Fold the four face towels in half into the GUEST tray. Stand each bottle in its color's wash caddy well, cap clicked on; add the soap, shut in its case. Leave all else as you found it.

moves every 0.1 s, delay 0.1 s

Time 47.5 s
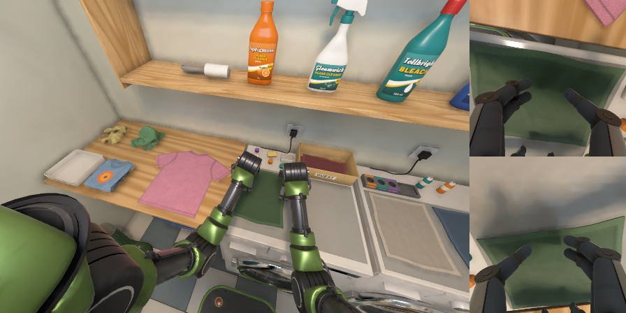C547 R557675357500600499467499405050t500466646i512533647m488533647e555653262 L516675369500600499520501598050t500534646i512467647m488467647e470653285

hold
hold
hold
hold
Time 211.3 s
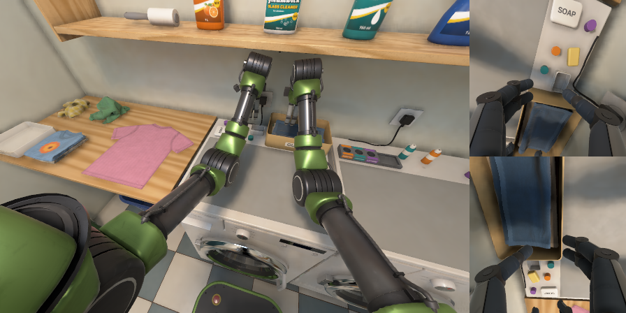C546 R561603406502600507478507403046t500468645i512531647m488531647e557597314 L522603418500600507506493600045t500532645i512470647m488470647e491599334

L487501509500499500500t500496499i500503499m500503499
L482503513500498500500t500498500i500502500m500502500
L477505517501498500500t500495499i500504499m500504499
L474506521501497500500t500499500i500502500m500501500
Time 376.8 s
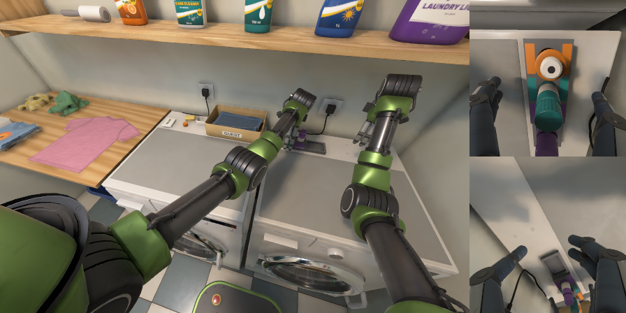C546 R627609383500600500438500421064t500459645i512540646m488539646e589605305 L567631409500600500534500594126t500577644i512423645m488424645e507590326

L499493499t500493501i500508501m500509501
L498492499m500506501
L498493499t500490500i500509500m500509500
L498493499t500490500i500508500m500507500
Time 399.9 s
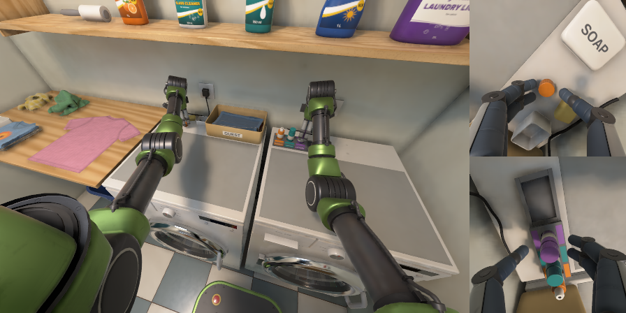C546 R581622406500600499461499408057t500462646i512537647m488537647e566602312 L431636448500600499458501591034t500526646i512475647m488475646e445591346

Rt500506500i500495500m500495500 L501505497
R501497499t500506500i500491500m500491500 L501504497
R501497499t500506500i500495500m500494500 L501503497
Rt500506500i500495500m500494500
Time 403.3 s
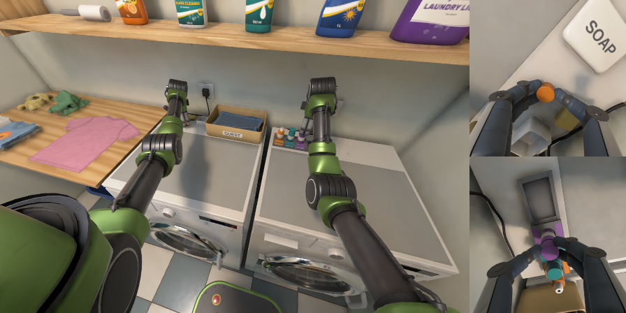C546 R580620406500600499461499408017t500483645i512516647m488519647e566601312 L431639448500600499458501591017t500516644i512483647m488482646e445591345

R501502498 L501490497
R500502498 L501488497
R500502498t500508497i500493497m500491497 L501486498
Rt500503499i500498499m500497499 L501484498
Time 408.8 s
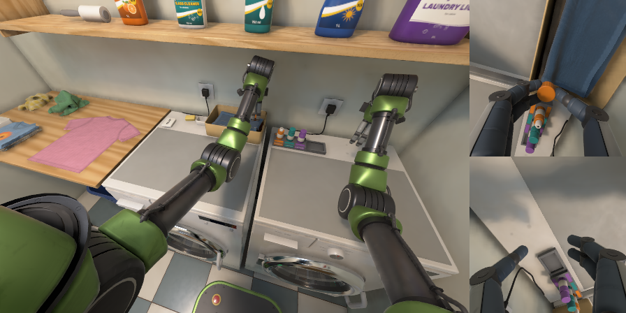C546 R625609382500600500437499422062t500460645i512539646m488539646e588605305 L525609419499600497508503600016t500517645i512483647m488485646e490595335

R512499492500503499500 L534500491499506500500
R508499494 L535500491499506500500
R504499496 L535501492499506500500
L534501493499506501500
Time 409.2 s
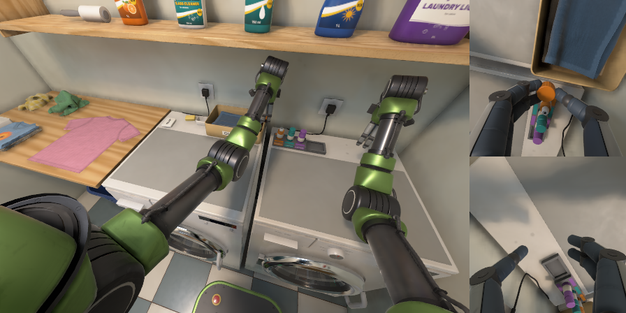C546 R630609379500600500435500424062t500460645i512539646m488539646e591606304 L537610416498600495516505599016t500517645i512483647m488485646e496591334

L531501494500506501500
L526502495500506501500
L521502496500505500500
L515502497499504500500
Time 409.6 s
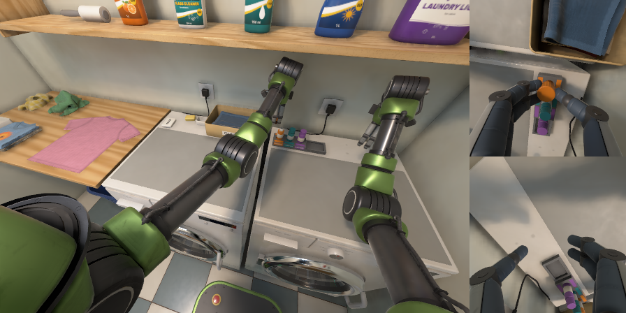C546 R630609379500600500434500424062t500460645i512539646m488539646e591606303 L549610414496600495523506597016t500517645i512483647m488485646e502584332

L511503497
L508504498
L506505498
L504505498501500499500
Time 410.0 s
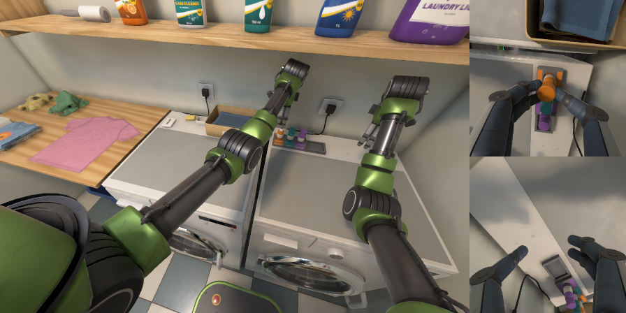C546 R630609379500600499434500424062t500460645i512539646m488539646e591606303 L554612414496600494526507596016t500517645i512483647m488485646e504579332

L503504498
L502504498
L500504499
L499503499
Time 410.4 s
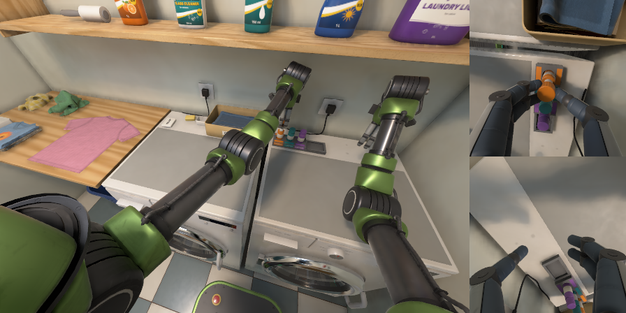C546 R630609379500600499434500424062t500460645i512539646m488539646e591606303 L556614414497600494526506596016t500517645i512483647m488485646e505580331

L499503499
L499502499
hold
hold
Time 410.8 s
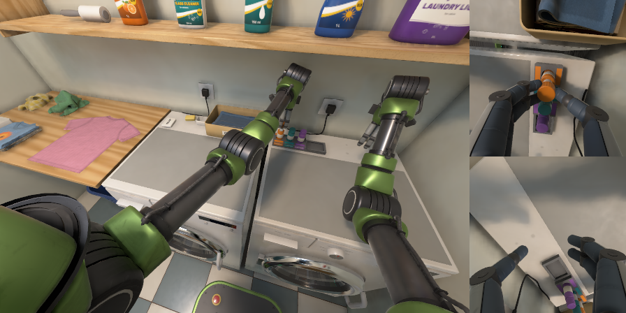C546 R630609379500600499434500424062t500460645i512539646m488539646e591606303 L556615414497600494526506596016t500517645i512483647m488485646e505580331

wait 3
L497499498
R497498500 L496499498
hold
hold
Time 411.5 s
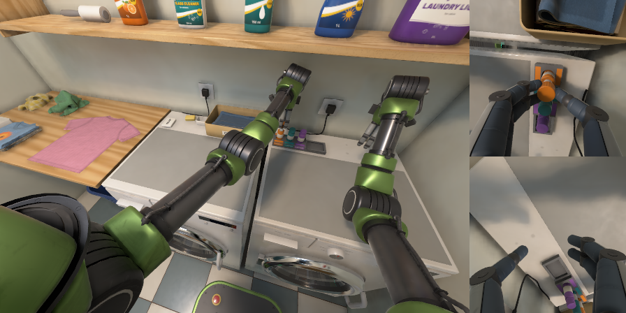C546 R630609379500600500434500424062t500460645i512539646m488539646e591606303 L556615414497600494526506596016t500517645i512483647m488485646e504580331

hold
R499499499
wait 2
L498500498
L498501498499500500500
L499502498
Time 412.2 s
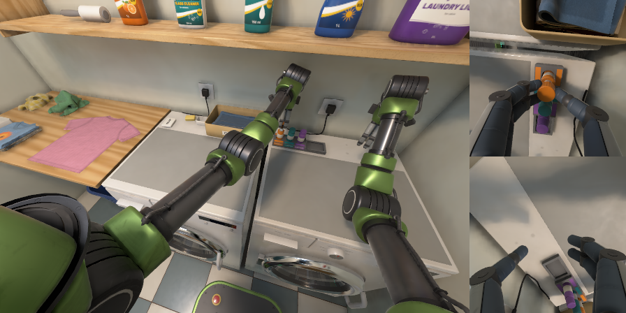C546 R630609379500600499434500424062t500460645i512539646m488539646e591606303 L556615414497600494526506596016t500517645i512483647m488485646e504581331

L499502499499500500500
L499503498499500500500
L499503498499500500500
L499503498
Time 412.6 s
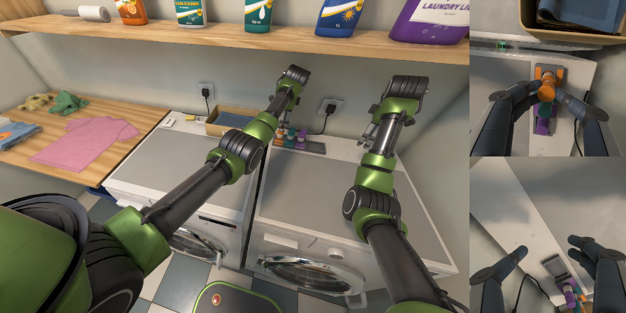C546 R630609379500600499434500424062t500460645i512539646m488539646e591606303 L556616414496600493526508596016t500517645i512483647m488485646e504579332

L498504498
L498504498
L498504498500500500500
L498504499
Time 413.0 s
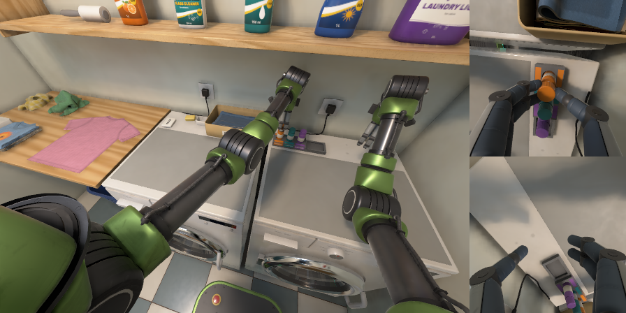C546 R630609379500600499434500424062t500460645i512539646m488539646e591606303 L556618414496600492526508596016t500517645i512483647m488485646e504579331

L498504499
L498504499
L498504498
L498503498
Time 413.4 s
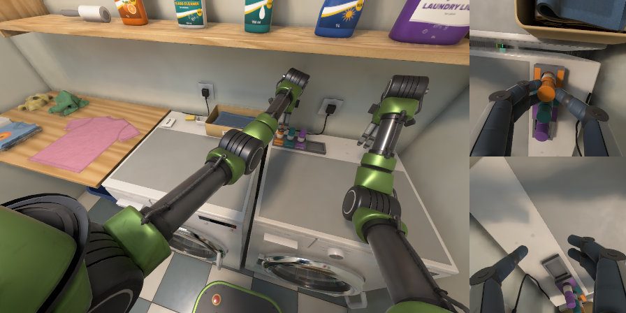C546 R630609379500600499434500424062t500460645i512539646m488539646e591606303 L556620414496600492526508596016t500517645i512483647m488485646e504580331

hold
L498500498
L498500498
hold
hold
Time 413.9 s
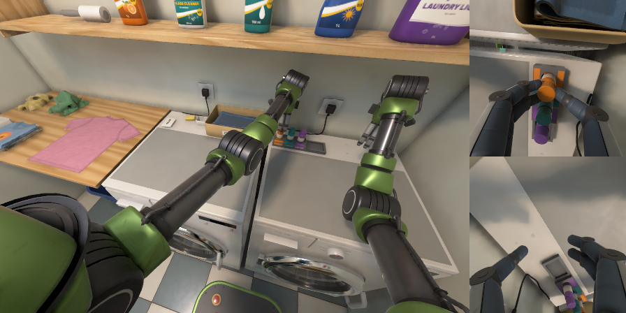C546 R630609379500600499434500424062t500460645i512539646m488539646e591606303 L556621414496600492526508596016t500517645i512483647m488485646e504580331

Lt500488496i500514494m500508497
Lt500496499i500505498m500503499
Lt500501500i500499500m500499500
Lt500502500i500498500m500498500
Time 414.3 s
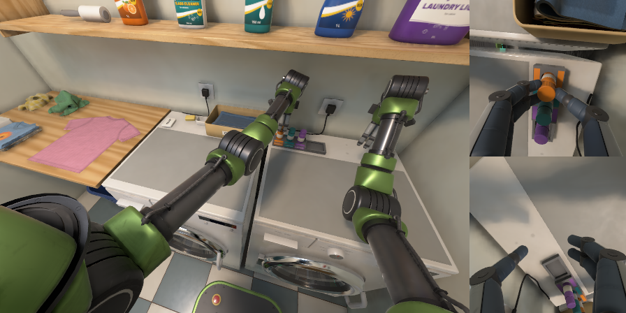C546 R630609379500600500434500424062t500460645i512539646m488539646e591606304 L556621414496600492526508596017t500518645i512482647m488485646e504580331

Lt500503500i500497500m500496500
Lt500504500i500496500m500495500
Lt500506500i500495500m500492501
Lt500504500
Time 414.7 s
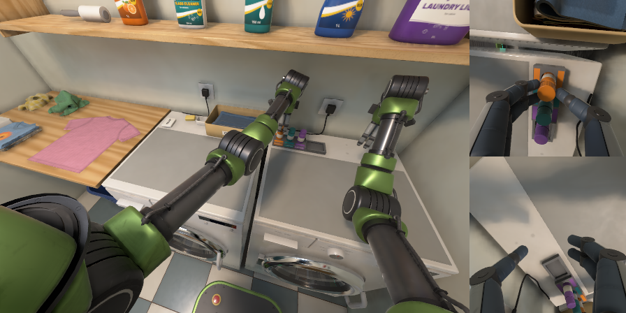C546 R630609379500600499434500424062t500460645i512539646m488539646e591606304 L556621414496600492526508596023t500521645i512479647m488482646e504580331

Li500498500m500496500
Lm500499500
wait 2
Lt500509500i500492500m500491500
Lt500517500i500483500m500483500
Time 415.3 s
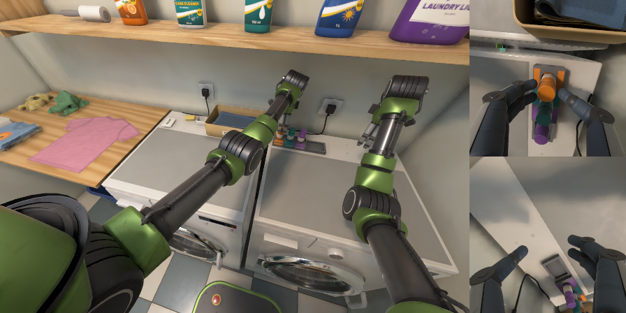C546 R630609379500600499434500424062t500460645i512539646m488539646e591606303 L556621414496600492526508596032t500525645i512476647m488476647e504580331

Lt500524500i500476500m500476500
Lt500527500i500473500m500473500
Lt500528500i500472499m500472500
Lt500528499i500471499m500475500
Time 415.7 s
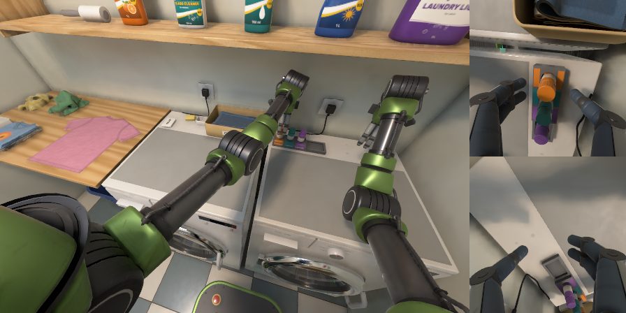C546 R630609379500600499434500424062t500460645i512539646m488539646e591606303 L556621414496600492526508596076t500547646i512454648m488454647e504580331

Lt500528494i500471494m500473495
Lt500527488i500472488m500471488
Lt500528483i500472483m500469483
Lt500522485i500478485m500476485
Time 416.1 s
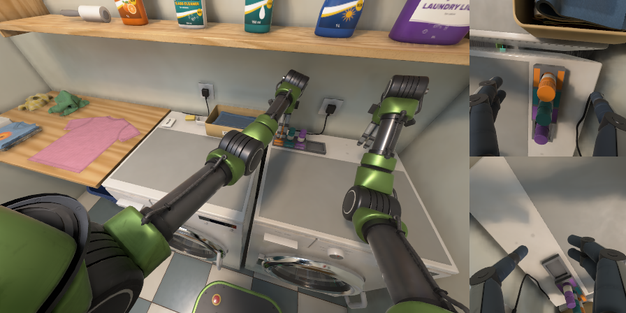C546 R630609379500600499434500424062t500460645i512539646m488539646e591606303 L556621414496600492526508596126t500581641i512420643m488422644e504580331

Lm500485490
L498500498
L498502498
L498506498i500497498
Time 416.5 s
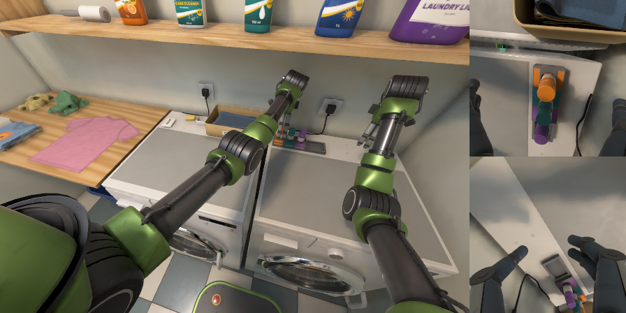C546 R630609379500600499434500424062t500460645i512539646m488539646e591606303 L556621414496600492526508596126t500602627i512401631m488398629e504581331

L498509498501500500500
L498511498502500499500
L498513498
L498515498502500499500
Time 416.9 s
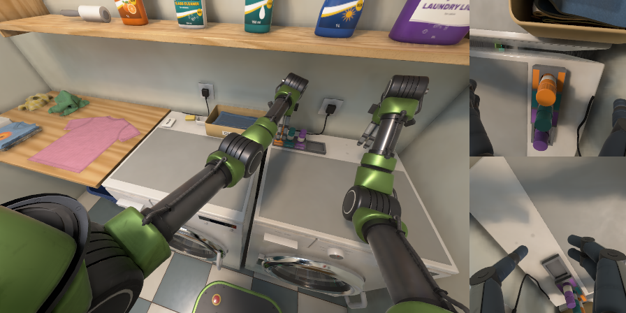C546 R630609379500600499434500424062t500460645i512539646m488539646e591606304 L556624414496600493526508596126t500602627i512398629m488398629e504583331

L498515498502500499500
L498515497502500499500
L498515498502500499500
L497516498502500499500
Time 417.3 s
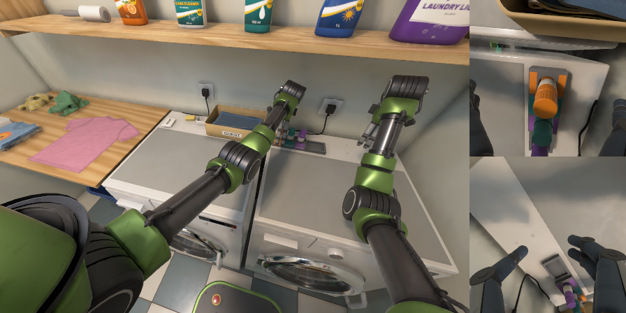C546 R630609379500600499434500424062t500460645i512539646m488539646e591606303 L556629413498600495526505596126t500602627i512398629m488398629e503589329

L497515498502500499500
L498516498502500499500
L498515498502500499500
L498514498502500499500
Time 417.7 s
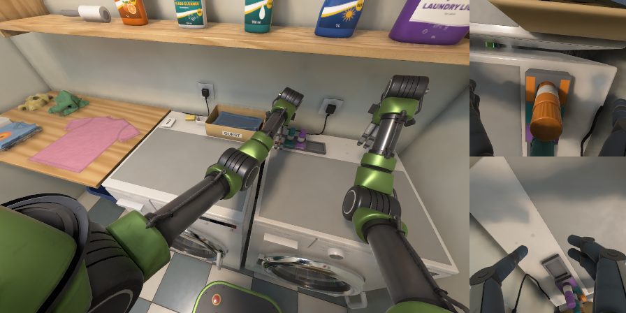C546 R630609379500600499434500424062t500460645i512539646m488539646e591606304 L556635413499600498526503597126t500602627i512398629m488398629e502595328

L498512498
L499509499501500499500
L499507499501500499500
L499504499
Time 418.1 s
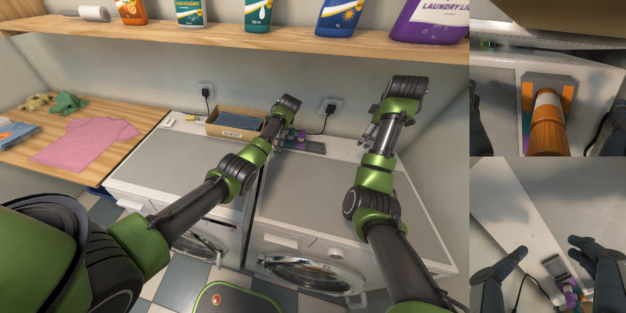C546 R630609379500600499434500424062t500460645i512539646m488539646e591606304 L556640413499600500526501597126t500602627i512398629m488398629e501599327

hold
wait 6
L498500499
hold
L498501498
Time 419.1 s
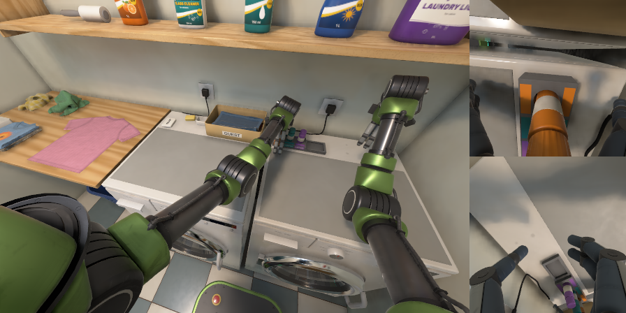C546 R630609379500600499434500424062t500460645i512539646m488539646e591606304 L556641413500600500526500597126t500602627i512398629m488398629e501600326

L499501498
L499502498
L499502499
L498502499
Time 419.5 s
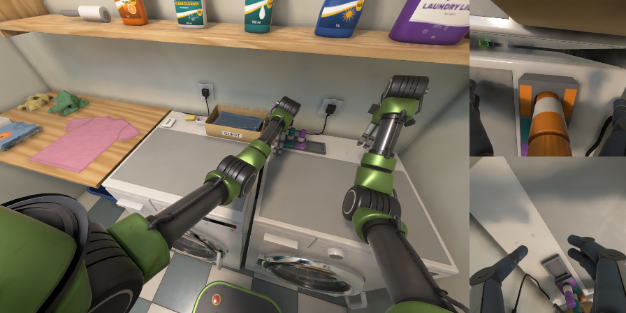C546 R630609379500600499434500424062t500460645i512539646m488539646e591606304 L556642413500600500526500597126t500602627i512398629m488398629e501600326

L498502499
L498503499
L498504499499500500500
L498506499
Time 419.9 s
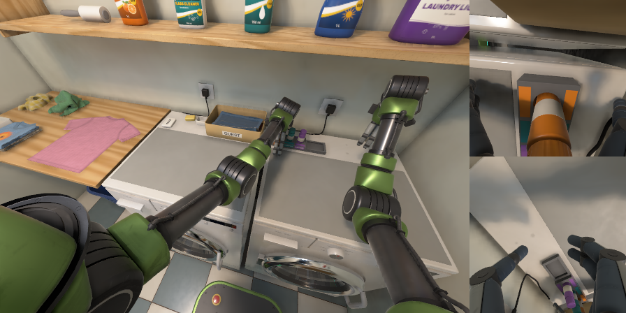C546 R630609379500600500434500424062t500460645i512539646m488539646e591606304 L556642413500600500526500597126t500602627i512398629m488398629e501600326

L498507498499500501500
L498509498
L498511498
L498513498
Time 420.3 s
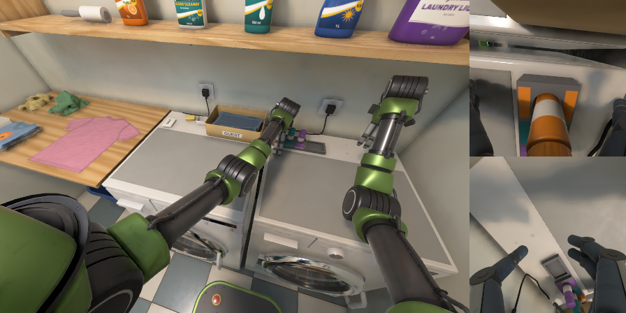C546 R630609379500600500434500424062t500460645i512539646m488539646e591606304 L556643414500600500526500597126t500602627i512398629m488398629e502600327

L497515498498500501500
L497517497
L497518497
L497519497
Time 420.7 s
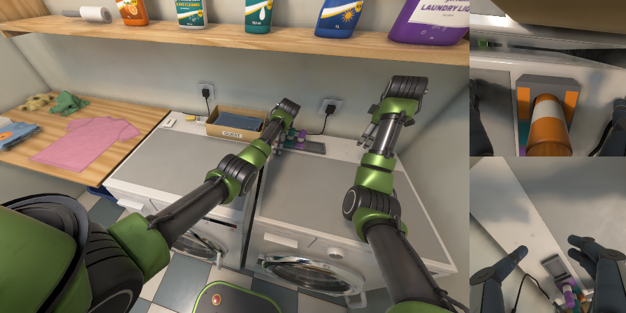C546 R630609380500600500434500424062t500460645i512539646m488539646e591606305 L556643414500600500526500597126t500602627i512398629m488398629e502599328

L497520497
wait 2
L497517497
L497514497498500501500
L497512498
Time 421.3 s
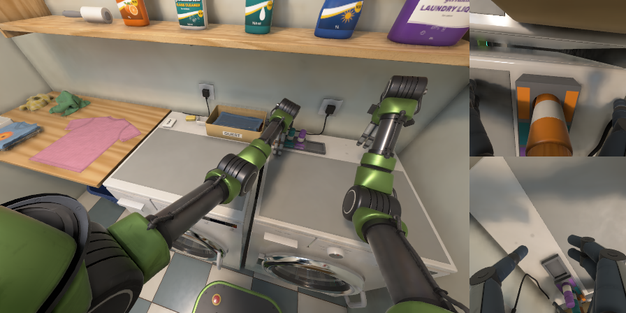C546 R630609380500600500434500424062t500460645i512539646m488539646e591606305 L556643415500600500526500597126t500602627i512398629m488398629e502599328

L497509498
L497506498499500500500
L497504498
L498501498
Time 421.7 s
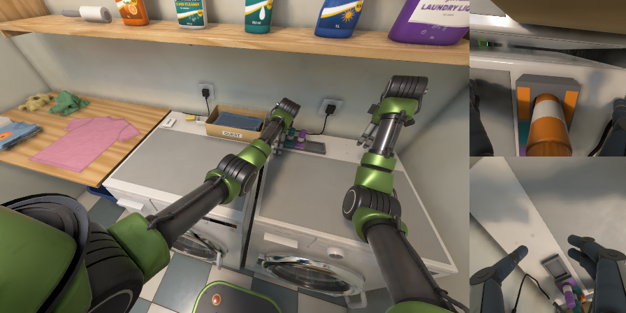C546 R630609380500600500434500424062t500460645i512539646m488539646e591606305 L556643414500600500526500597126t500602627i512398629m488398629e502599327

L498499498
L498496498500500500500
L498494499t500499500
L498492499t500496503i500503502m500503502
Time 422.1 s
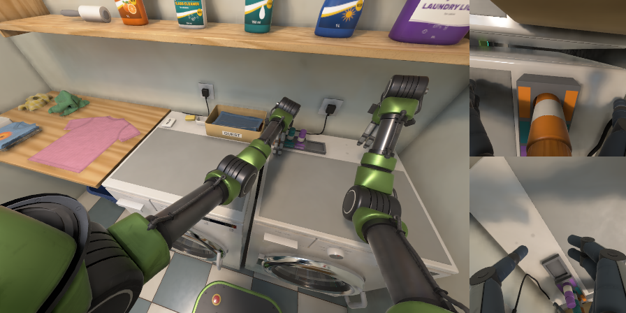C546 R630609380500600499434500424062t500460645i512539646m488539646e591606304 L556642413500600500526500597126t500602627i512398629m488398629e501600327

L499491499i500504502m500504502
L499490498t500496502i500506503m500505503
L499489498t500495504i500506504m500505503
L499488499t500495503i500506503m500506503
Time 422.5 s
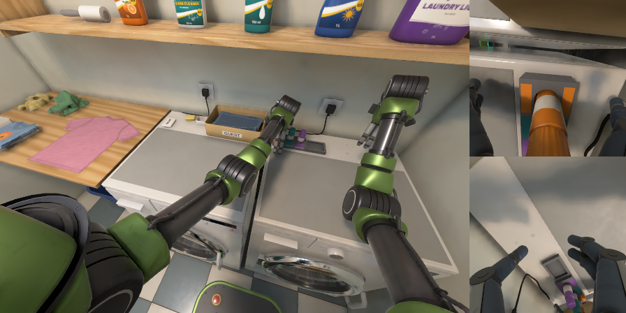C546 R630609379500600500434500424062t500460645i512539646m488539646e591606304 L556639413500600500526500597126t500597631i512405633m488402632e501599327

L499488499t500495504i500505504m500506503
L498489499i500505503m500505503
L498490499t500492506i500508506m500508506
L498490499m500505504
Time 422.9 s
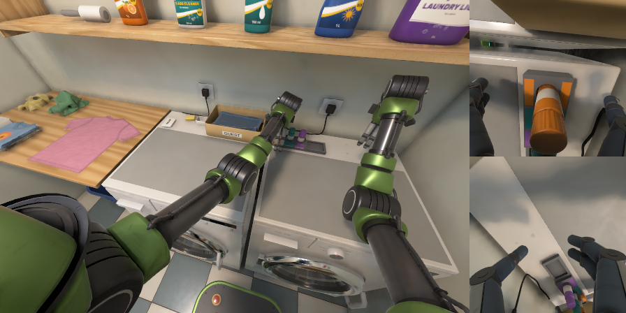C546 R630609379500600499434500424062t500460645i512539646m488539646e591606304 L556636413500600500526500597126t500592635i512409636m488408635e502598327

L498491499t500493504i500509506m500508505
L499491499t500494504i500506504m500505504
L499492499t500491506i500506504m500509506
L499492499t500491505i500505503m500510506
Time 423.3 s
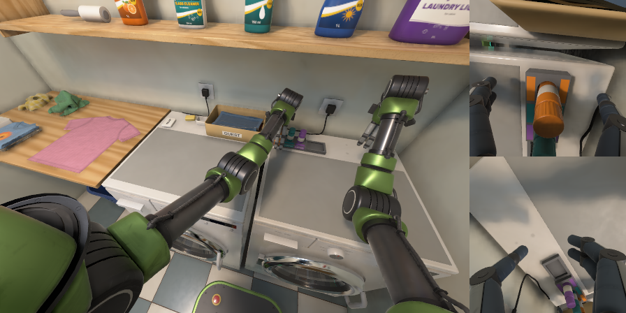C546 R630609379500600499434500424062t500460645i512539646m488539646e591606304 L556633413500600500526500597126t500584640i512418642m488416640e502597327

L498492498t500493504i500509504
L498492499t500493502i500506503m500506503
L498492499t500492501i500509502m500508502
L499492499t500495501i500502501m500503501
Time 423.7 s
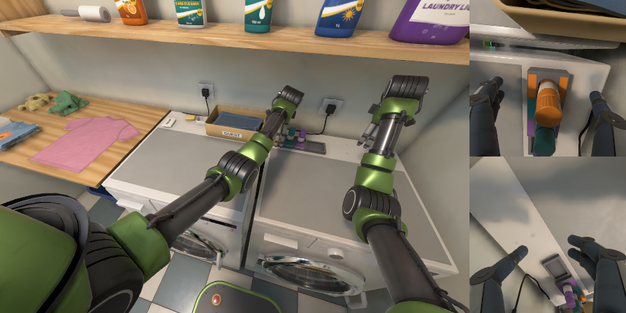C546 R630609379500600499434500424062t500460645i512539646m488539646e591606304 L556631413500600500526500597126t500575645i512425646m488425646e502596327

L499493499t500493502i500506502m500507502
L499493499t500496500i500504500m500506500
L499493499t500492500i500511500m500511500
L498493499t500491499i500509499m500510499
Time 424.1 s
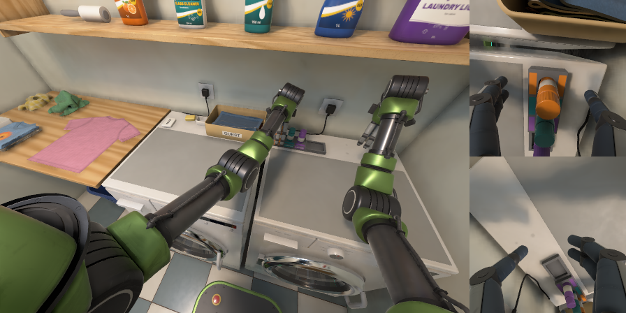C546 R630609379500600499434500424062t500460645i512539646m488539646e591606304 L556629413500600500526500597119t500567647i512431648m488432648e502595328

L498493499t500491499i500509499m500510499
L498493499t500496500i500501500m500500499
L499493499t500496500i500504500m500504500
L499494499t500498500m500503500
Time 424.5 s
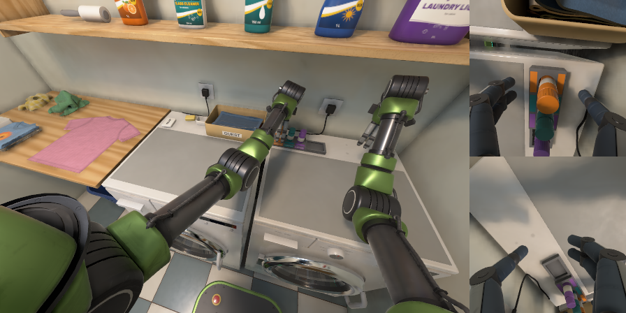C546 R630609379500600499434500424062t500460645i512539646m488539646e591606304 L556626413500600500526500597098t500558646i512442647m488443647e502594328

L499494499t500492499i500511499m500510500
L498494499t500490500i500511500m500512500
L498494499t500489500i500511500m500512500
L498494499t500498500i500502500m500502500
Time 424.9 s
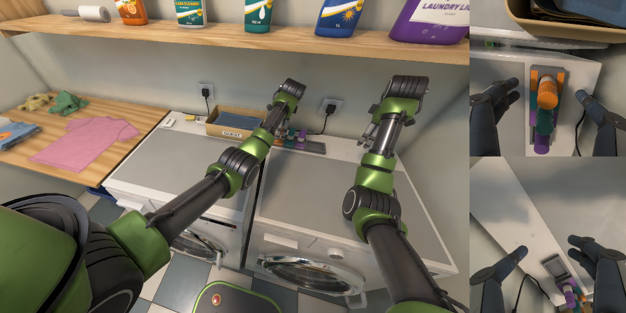C546 R630609379500600499434500424062t500460645i512539646m488539646e591606304 L556625413500600500526500597084t500551646i512449646m488450647e503593328

L499494499t500493500i500506500m500504500
L499495499t500497500i500503500m500503500
L499496499t500490500i500512500m500509500
L498496499t500489500i500512500m500512500
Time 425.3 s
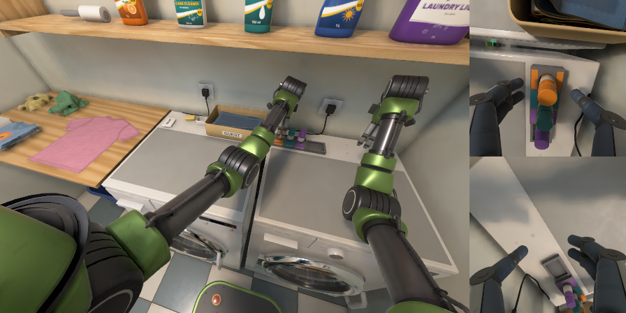C546 R630609379500600499434500424062t500460645i512539646m488539646e591606304 L556623413500600500526500597069t500543646i512456647m488457647e503592329

L498496499t500488500i500512500m500512500
L498496499t500496500i500503500m500503500
Lt500493498i500506499m500505499
L499497499t500496500i500504500m500503500
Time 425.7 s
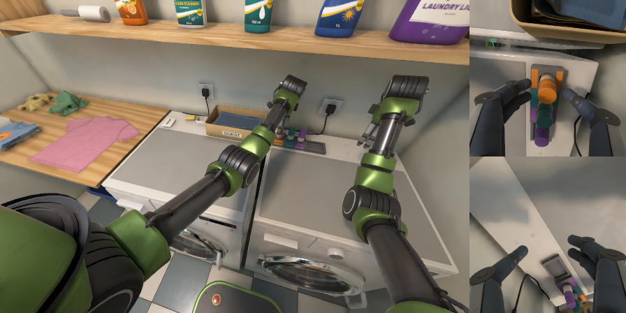C546 R630609379500600499434500424062t500460645i512539646m488539646e591606304 L556622413500600500526500597048t500533646i512467647m488468647e503592329

Lt500495500i500505500m500505500
Lt500496500i500504500m500504500
Lt500497500i500505500m500505500
L498499499t500497500i500502500m500502500
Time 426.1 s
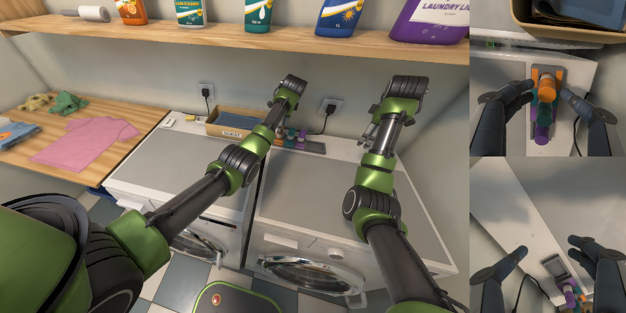C546 R630609379500600499434500424062t500460645i512539646m488539646e591606304 L556621413500600500526500597039t500528645i512472647m488471646e503591329

Lt500490497i500507498m500507498
Lt500498500i500502500m500502500
Lt500493498i500507499m500507499
Lt500505502i500499501m500499501
